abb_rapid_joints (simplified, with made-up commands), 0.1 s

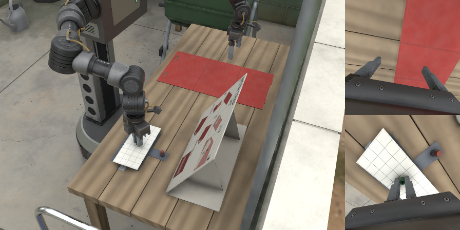R joints 108 56 -123 85 -73 12 49, 523 -510 834, 0 0 -100, 93 -37 0, 14. L joints 105 12 -114 68 -74 23 151, 630 150 892, 1 -5 -100, 7 -100 5, 110. Torso joints 638. Base. Camera 1082 -1236 1872, -35 62 -70, 87 50 1
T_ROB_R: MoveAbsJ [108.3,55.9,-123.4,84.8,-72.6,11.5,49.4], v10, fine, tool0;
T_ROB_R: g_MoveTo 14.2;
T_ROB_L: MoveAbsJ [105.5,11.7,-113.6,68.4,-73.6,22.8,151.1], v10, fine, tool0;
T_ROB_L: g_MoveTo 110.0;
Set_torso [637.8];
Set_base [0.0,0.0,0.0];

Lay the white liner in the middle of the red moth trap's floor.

T_ROB_R: MoveAbsJ [111.9,55.0,-122.1,90.0,-76.0,12.2,54.7], v300, fine, tool0;
T_ROB_R: g_MoveTo 0.1;
T_ROB_L: MoveAbsJ [105.5,11.8,-113.6,68.4,-73.6,22.9,151.0], v10, fine, tool0;
Set_base [-0.1,0.0,0.0];
